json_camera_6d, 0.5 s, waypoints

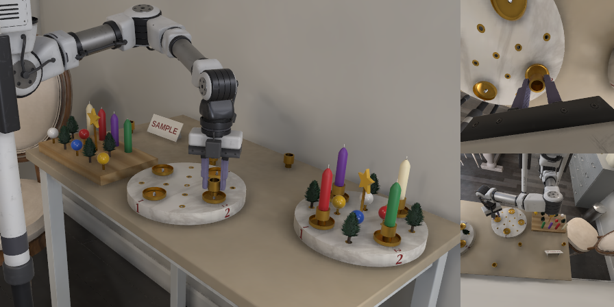R -36 66 1194, -4 93 36, 99 8 -9, 28. Base. Camera 575, 5 -93 -37
{"arm": {"position": [-0.036, 0.066, 1.194], "rotation": [0.113, -0.354, 0.928, 0.993, 0.080, -0.090], "gripper": 0.028}, "base": [0.000, 0.000, 0.000]}

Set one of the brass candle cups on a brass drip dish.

{"arm": {"position": [-0.036, 0.071, 1.197], "rotation": [0.308, -0.330, 0.892, 0.950, 0.150, -0.273], "gripper": 0.000}, "base": [0.000, 0.000, 0.000]}
